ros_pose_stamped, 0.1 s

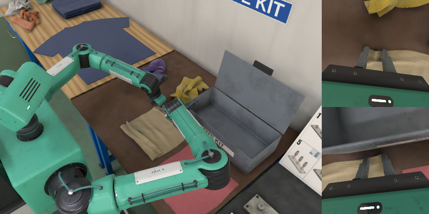R 651 -105 16, 41 -1 -91, -2 -100 0, 30. L 646 91 16, 32 0 -95, -1 -100 0, 31. Base. Camera 49 -682 1012, 43 56 -71, 78 -62 -2
right_pose: {position: {x: 0.6514, y: -0.1049, z: 0.0164}, orientation: {x: 0.978, y: -0.008, z: 0.208, w: 0.002}}
right_gripper: {position: 0.0302}
left_pose: {position: {x: 0.6456, y: 0.0911, z: 0.0159}, orientation: {x: 0.987, y: -0.006, z: 0.162, w: 0.001}}
left_gripper: {position: 0.0309}
base: {forward: 0.0000, left: 0.0000, turn_left: 0.000}

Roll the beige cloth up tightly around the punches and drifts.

right_pose: {position: {x: 0.6513, y: -0.1050, z: 0.0127}, orientation: {x: 0.979, y: -0.007, z: 0.205, w: 0.002}}
left_pose: {position: {x: 0.6463, y: 0.0913, z: 0.0120}, orientation: {x: 0.987, y: -0.006, z: 0.161, w: 0.001}}
